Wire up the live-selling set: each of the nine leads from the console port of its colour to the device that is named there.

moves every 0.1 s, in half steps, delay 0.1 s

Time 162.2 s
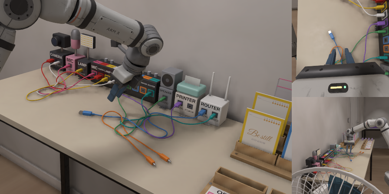C524 R473609485457588520541499591029e429528419

R412524506499448501500
R429534504500462500500
R452538503500478500500
R474526501
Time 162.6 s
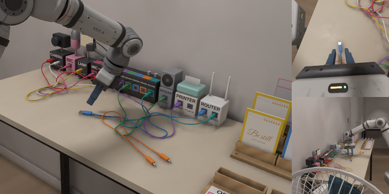C524 R458616486454588506513500599029e425527422

R493510501500498500500
hold
hold
R499520501500502500496
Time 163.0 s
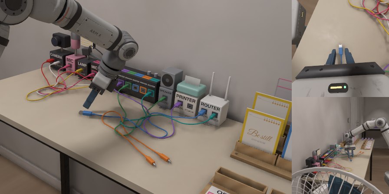C524 R457617486454588506512500599029e425527422

R499540501
R499544501
R500532500
R500518500
